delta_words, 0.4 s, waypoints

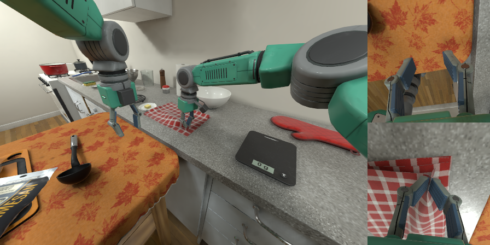R 14 308 481, -4 100 6, -82 0 -57, 3. L -167 210 308, 0 100 0, 62 0 78, 45. Base. Head 0 31. Camera 1254, 0 53 85, 100 0 0

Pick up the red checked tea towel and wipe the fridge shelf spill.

R up 26 tipaway 0 close 3 L tipaway 0
